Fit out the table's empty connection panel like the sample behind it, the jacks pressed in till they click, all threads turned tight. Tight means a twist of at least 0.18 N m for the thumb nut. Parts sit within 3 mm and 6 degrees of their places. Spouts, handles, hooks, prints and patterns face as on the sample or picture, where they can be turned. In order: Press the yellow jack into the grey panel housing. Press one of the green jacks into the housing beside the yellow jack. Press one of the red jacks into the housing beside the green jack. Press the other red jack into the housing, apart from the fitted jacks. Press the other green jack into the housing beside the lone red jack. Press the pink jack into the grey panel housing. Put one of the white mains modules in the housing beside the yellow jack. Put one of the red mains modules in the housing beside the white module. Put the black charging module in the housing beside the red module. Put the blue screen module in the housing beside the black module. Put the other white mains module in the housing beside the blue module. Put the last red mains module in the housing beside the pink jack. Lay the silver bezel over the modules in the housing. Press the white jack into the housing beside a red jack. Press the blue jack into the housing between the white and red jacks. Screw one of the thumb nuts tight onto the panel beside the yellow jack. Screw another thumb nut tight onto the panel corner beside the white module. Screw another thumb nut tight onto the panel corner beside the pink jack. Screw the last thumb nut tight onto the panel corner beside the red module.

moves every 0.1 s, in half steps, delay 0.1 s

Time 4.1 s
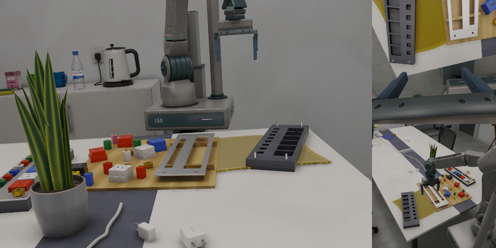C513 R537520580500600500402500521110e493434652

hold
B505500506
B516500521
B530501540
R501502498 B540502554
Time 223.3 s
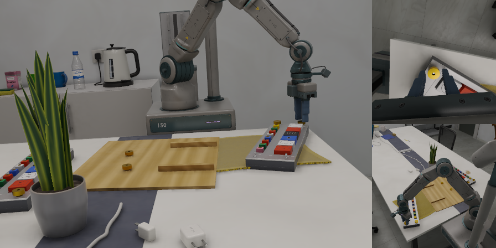C513 R589574576500600500534500406034e529457603

R501500502500392500500
R500500500500392500500
R498502499500390500500e484512473
R500508500500390500500
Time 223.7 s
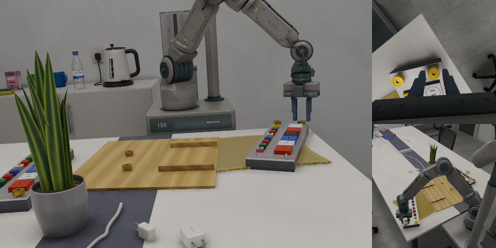C513 R589574577500600500590500456034e524459596

R500514500500398500467
R500512500500434500500
hold
hold
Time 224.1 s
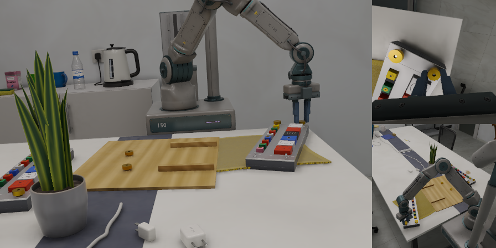C513 R589575576499600500598501521025e522462591

hold
hold
R500504500500544500500
R500504500500586500500
R500504500500610500500
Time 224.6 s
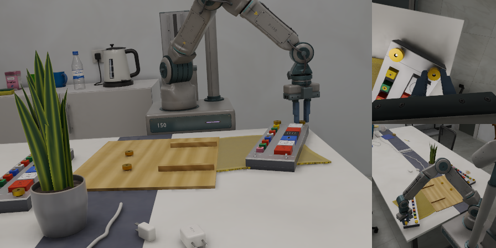C513 R589575576499600500599501514025e522462591

R500504500500612500500
R500504500500612500500
R500504500500614500500
R500504500500614500500
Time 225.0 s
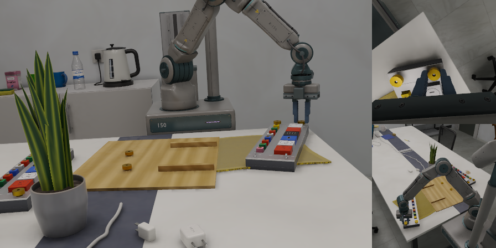C513 R589575576499600500582501443025e526459598

R500504500500614500500
R500504500500612500500
R500504500500612500500
R500504500500614500500
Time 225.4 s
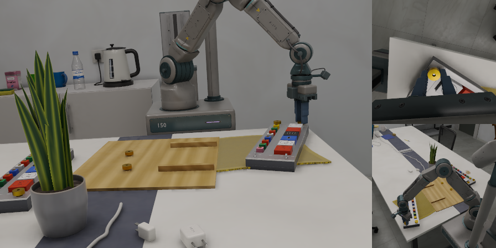C513 R589575576500600500519500402025e530458604

R500504500500614500500
R500504500500614500500
R500504500500612500500
R500504500500612500500
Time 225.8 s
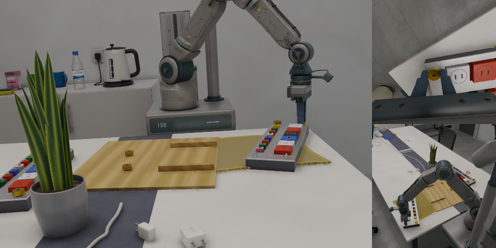C513 R589575576500600500445500417025e534457610

R500504500500614500500
R500504500500614500500
R500504500500614500500
R500504500500612500500e529506537
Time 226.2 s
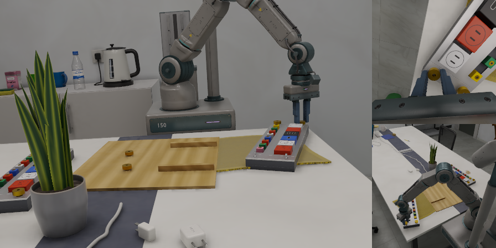C513 R589575576500600500402500479025e539457616

R500504500500612500500
R500504500500614500500
R500504500500614500500
R500504500500614500500
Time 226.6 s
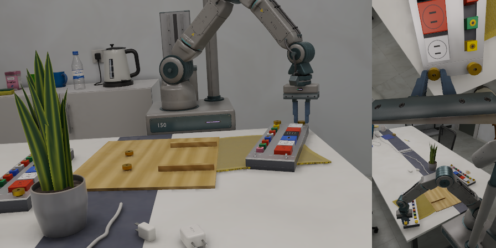C513 R589575576500600500415500553025e543458623

R500504500500606500510
R500504500500570500509
R500504500500530500500
hold
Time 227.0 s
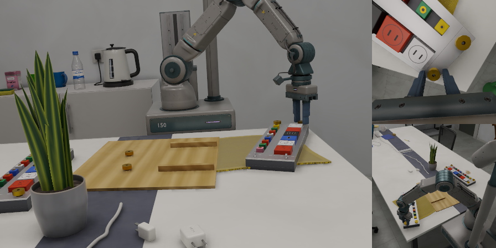C513 R589576576500600500466500594034e548459628

R500496500500494500500
R500490500500458500500
R500484500500418500500
R499486498500396500500
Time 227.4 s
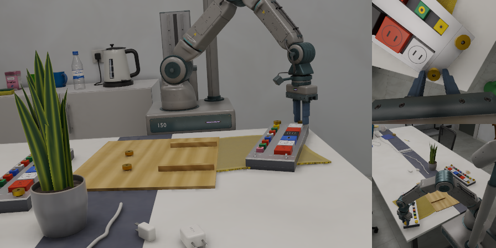C513 R589575576500600500459500591034e547459628

R499494498500392500500
R500500500500392500500
R500500500500390500500
R500498500500390500500
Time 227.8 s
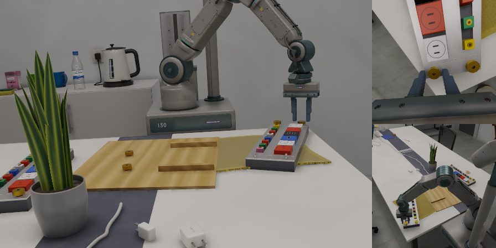C513 R589574576500600500408500539034e542457622

R500498500500390500500
R500500500500392500500
R500500500500392500500
R500500500500390500500
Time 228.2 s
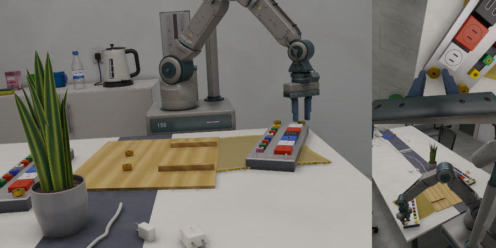C513 R589574576500600499407500463034e537456616

R500500500500390500500
R500500500501392502500
R500500500501392502500
R500500500500390500500e485504475
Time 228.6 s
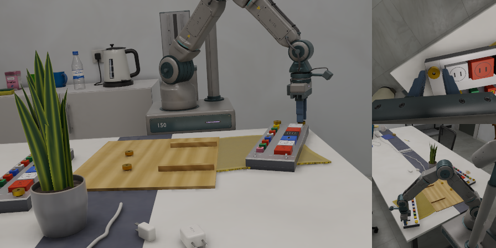C513 R589574576500600500459500409034e533456609

R498500501500390500500
R499500502500390500500
R501500502500392500500
R500500500500392500500
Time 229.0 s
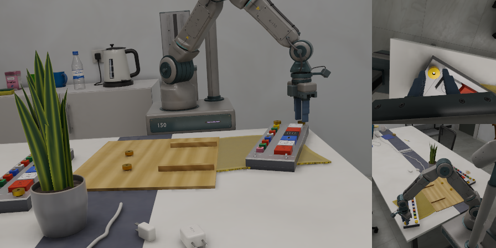C513 R589574576500600500534500406034e529457604

R500500500500392500500
R500500500500390500500
R498502501500390500500
R498510501500390500500
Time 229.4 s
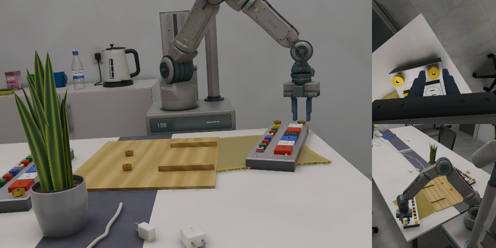C513 R589574576500600500590500456034e525459597

R500516500500398500466
R500512500500434500500
R500506500500474500500
hold
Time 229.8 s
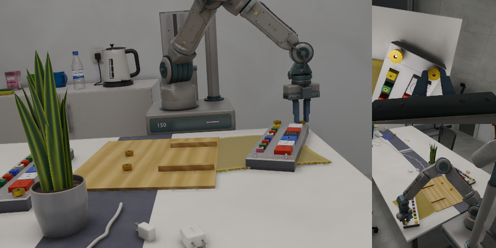C513 R589575577500600499598500521023e522462591

R500506500500508500500
R500506500500544500500
R500506500500584500500
R500506500500608500500
